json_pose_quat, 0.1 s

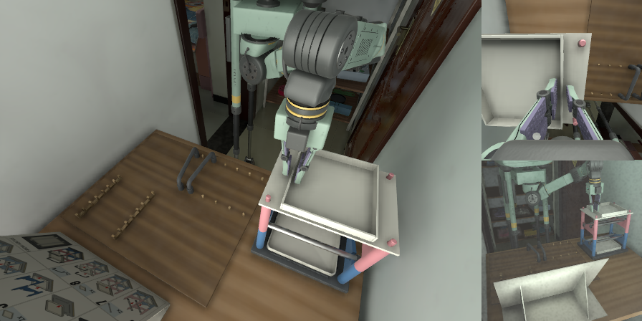R 696 218 288, -1 5 -100, -5 -100 -5, 16. Base. Camera 1006 213 643, -62 -23 -75, -34 94 0
{"arm": {"position": [0.696, 0.218, 0.288], "rotation": [0.026, -0.999, 0.027, 0.007], "gripper": 0.016}, "base": [0.000, 0.000, 0.000]}

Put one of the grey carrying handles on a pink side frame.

{"arm": {"position": [0.694, 0.214, 0.315]}}
